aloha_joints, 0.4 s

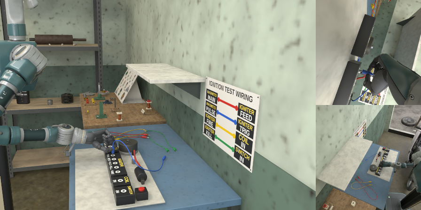R joints -48 18 12 127 -58 -22 11, 328 -371 75, 49 -79 -37, 86 50 9, 1, tips 18 35 106, 19 57 108, 7 45 63, -10 43 56, -22 42 51. Torso joints 755. Base. Camera -232 -1448 584, 57 78 -25, 81 -59 2
[-0.846, 0.321, 0.202, 2.211, -1.008, -0.382, 0.192, 0.01, 0.018, 0.035, 0.106, 0.019, 0.057, 0.108, 0.007, 0.045, 0.063, -0.010, 0.043, 0.056, -0.022, 0.042, 0.051, 0.755, 0.000, 0.000, 0.000]

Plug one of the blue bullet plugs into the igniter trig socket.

[-0.835, 0.291, 0.210, 2.183, -1.042, -0.346, 0.209, 0.00, 0.020, 0.051, 0.096, 0.022, 0.042, 0.099, 0.007, 0.045, 0.063, -0.010, 0.044, 0.055, -0.021, 0.042, 0.051, 0.755, 0.000, 0.000, 0.000]
